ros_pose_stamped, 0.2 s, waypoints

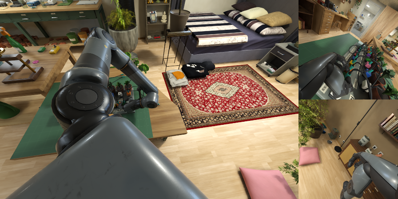R 391 -338 298, -1 0 -100, -20 -98 0, 28, tips 17 16 108, 27 77 109, 6 44 75, -13 40 67. L 262 436 65, 11 89 -45, 97 0 23, 5, tips 17 -31 107, 25 -62 109, 6 -44 68, -13 -41 61. Base. Head 43 54. Camera 103 50 622, 42 40 -81, 68 -73 0
right_pose: {position: {x: 0.3910, y: -0.3384, z: 0.2981}, orientation: {x: 0.995, y: -0.101, z: -0.005, w: 0.000}}
right_gripper: {position: 0.0276}
right_thumb: {thumb_x: 0.0174, thumb_y: 0.0163, thumb_z: 0.1079}
right_index: {index_x: 0.0267, index_y: 0.0768, index_z: 0.1087}
right_middle: {middle_x: 0.0056, middle_y: 0.0440, middle_z: 0.0748}
right_ring: {ring_x: -0.0131, ring_y: 0.0401, ring_z: 0.0667}
left_pose: {position: {x: 0.2621, y: 0.4361, z: 0.0649}, orientation: {x: -0.560, y: -0.643, z: -0.433, w: 0.294}}
left_gripper: {position: 0.0053}
left_thumb: {thumb_x: 0.0169, thumb_y: -0.0310, thumb_z: 0.1071}
left_index: {index_x: 0.0253, index_y: -0.0619, index_z: 0.1086}
left_middle: {middle_x: 0.0056, middle_y: -0.0438, middle_z: 0.0684}
left_ring: {ring_x: -0.0133, ring_y: -0.0410, ring_z: 0.0607}
base: {forward: 0.0000, left: 0.0000, turn_left: 0.000}
head: {pan: 0.752, tilt: 0.951}

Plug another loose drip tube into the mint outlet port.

right_pose: {position: {x: 0.3910, y: -0.3383, z: 0.2981}, orientation: {x: 0.995, y: -0.101, z: -0.005, w: 0.000}}
right_gripper: {position: 0.0279}
right_thumb: {thumb_x: 0.0175, thumb_y: 0.0163, thumb_z: 0.1082}
right_index: {index_x: 0.0264, index_y: 0.0768, index_z: 0.1084}
right_middle: {middle_x: 0.0056, middle_y: 0.0439, middle_z: 0.0746}
right_ring: {ring_x: -0.0134, ring_y: 0.0396, ring_z: 0.0668}
left_pose: {position: {x: 0.2616, y: 0.4366, z: 0.0654}, orientation: {x: -0.561, y: -0.652, z: -0.427, w: 0.280}}
left_gripper: {position: 0.0052}
left_thumb: {thumb_x: 0.0173, thumb_y: -0.0313, thumb_z: 0.1071}
left_index: {index_x: 0.0252, index_y: -0.0623, index_z: 0.1086}
left_middle: {middle_x: 0.0056, middle_y: -0.0437, middle_z: 0.0728}
left_ring: {ring_x: -0.0133, ring_y: -0.0400, ring_z: 0.0647}
base: {forward: 0.0001, left: 0.0000, turn_left: 0.000}
